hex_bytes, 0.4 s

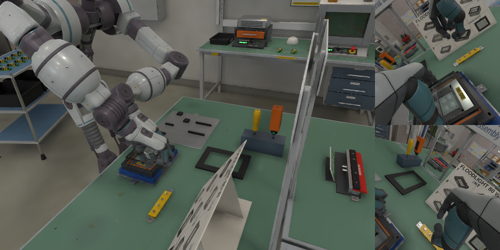R -131 603 736, 0 100 0, 99 0 -13, 4, tips 24 41 133, 27 76 135, 9 54 93. L -189 666 926, 1 100 0, -91 1 40, 116, tips 22 13 152, 30 -124 154, 6 -124 154. Base. Camera 1550, -2 51 86, 100 3 0

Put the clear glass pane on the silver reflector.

800800800800800800F7A80080080080080080080080080080480684E800800800257800800800800800800800800800800800800
